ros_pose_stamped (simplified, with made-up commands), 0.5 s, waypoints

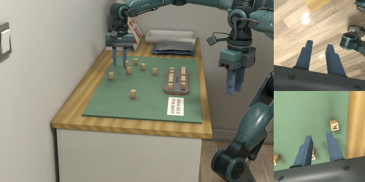R 376 -571 79, 1 1 -100, 76 -65 0, 27. L 414 6 149, 0 1 -100, -100 1 0, 27. Base. Camera 1353 629 562, -62 -69 -36, -75 66 2
right_pose: {position: {x: 0.3762, y: -0.5711, z: 0.0790}, orientation: {x: -0.909, y: -0.417, z: -0.006, w: 0.003}}
right_gripper: {position: 0.0269}
left_pose: {position: {x: 0.4140, y: 0.0059, z: 0.1490}, orientation: {x: -0.702, y: 0.712, z: 0.002, w: 0.005}}
left_gripper: {position: 0.0269}
base: {forward: 0.0000, left: 0.0000, turn_left: 0.000}

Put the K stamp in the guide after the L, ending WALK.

right_pose: {position: {x: 0.4037, y: -0.5916, z: 0.0650}, orientation: {x: -0.905, y: -0.426, z: -0.006, w: -0.001}}
left_pose: {position: {x: 0.4138, y: 0.0062, z: 0.1489}, orientation: {x: -0.702, y: 0.712, z: 0.002, w: 0.004}}
